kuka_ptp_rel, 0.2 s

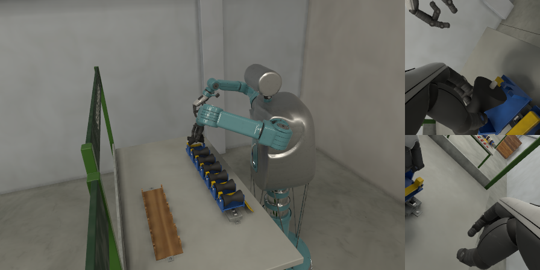R joints 140 93 -117 120 87 -67 13, 438 -401 192, 0 0 -100, 97 26 0, 15, tips 15 26 124, 15 68 126, 6 43 74. L joints 117 -6 -109 90 73 -43 34, 458 -169 132, 27 10 -96, -32 95 0, 23, tips 15 -27 124, 21 -64 125, 4 -66 125. Torso joints 276. Base. Camera 345 1341 849, 4 -91 -42, -100 -2 -5

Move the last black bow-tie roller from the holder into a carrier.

R: PTP_REL {A1 0.22, A2 0.01, A3 0.23, A4 -0.08, A5 0.23, A6 -0.31, A7 -0.10}
R: GRIP(15.2)
L: PTP_REL {A1 -2.07, A2 0.18, A3 0.91, A4 -0.11, A5 -2.08, A6 -1.23, A7 0.00}
L: GRIP(8.0)
SET_torso({t1 -1.9})
